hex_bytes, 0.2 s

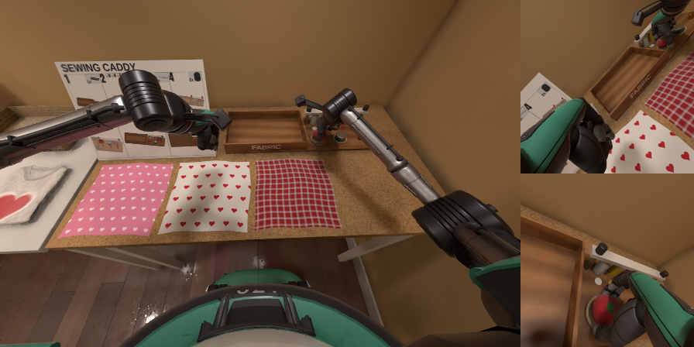R 227 455 491, 0 100 0, 41 0 91, 43, tips 15 16 124, 24 74 125, 6 74 125, -10 42 56, -22 41 51. L -122 341 321, 0 100 0, -23 0 -97, 0, tips 21 -44 80, 17 -48 125, 6 -44 74, -10 -40 66, -22 -39 60. Base. Camera 1294, 0 82 57, 100 0 0

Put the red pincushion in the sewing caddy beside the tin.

8027FE7FA800800800B4580080080080080080080080080080680E7F7800800800800800800800800800FFF800800800800800800800800800800800800800800800800800800
